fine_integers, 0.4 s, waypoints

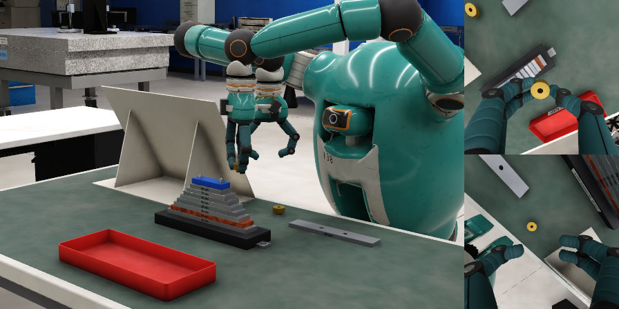R 354 -45 138, -1 0 -100, 87 -49 -1, 47, tips 0 -33 129, 12 32 131, -12 31 130. L 534 68 171, 1 0 -100, 46 89 0, 19, tips 0 18 145, 12 -17 146, -12 -17 146. Base. Camera 1454 1155 499, -62 -75 -21, -77 64 1
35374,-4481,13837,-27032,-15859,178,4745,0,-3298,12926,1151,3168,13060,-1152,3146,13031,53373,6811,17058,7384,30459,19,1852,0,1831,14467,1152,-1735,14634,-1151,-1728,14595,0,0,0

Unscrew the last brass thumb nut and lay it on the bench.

42341,-3823,16229,-31256,-3081,95,4735,0,-3303,12916,1152,3170,13029,-1151,3114,13048,54095,16233,10371,16209,26886,128,315,0,627,13969,1152,-782,14314,-1151,-736,14221,-4,-6,0
